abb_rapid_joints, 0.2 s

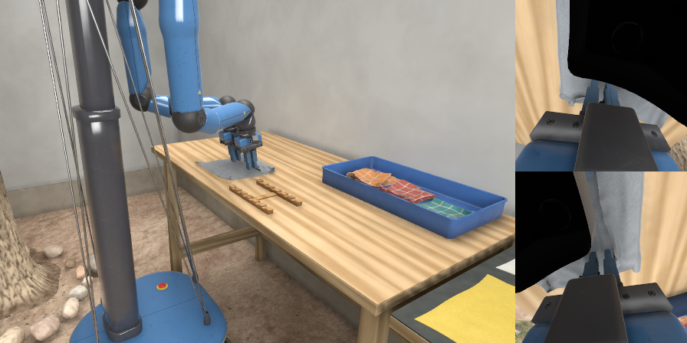R joints -29 -3 95 -4 -84 -59, 410 -53 25, 16 0 -99, 99 -3 16, 13. L joints -27 -5 97 -5 -84 -63, 408 69 24, 17 1 -99, -99 1 -17, 13. Torso joints 770. Base. Camera -331 -1233 478, 52 79 -32, 84 -54 1
T_ROB_R: MoveAbsJ [-29.0,-3.1,95.3,-4.4,-84.1,-59.2], vmax, fine, tool0;
T_ROB_R: g_MoveTo 13.4;
T_ROB_L: MoveAbsJ [-26.9,-4.6,96.7,-4.6,-83.7,-63.2], vmax, fine, tool0;
T_ROB_L: g_MoveTo 12.9;
Set_torso [770.4];
Set_base [0.0,0.0,0.0];

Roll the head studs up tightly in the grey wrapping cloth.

T_ROB_R: MoveAbsJ [-29.3,-3.9,97.1,-3.3,-87.0,-59.0], vmax, fine, tool0;
T_ROB_L: MoveAbsJ [-27.0,-5.0,98.1,-3.3,-86.9,-63.2], vmax, fine, tool0;
T_ROB_L: g_MoveTo 13.5;
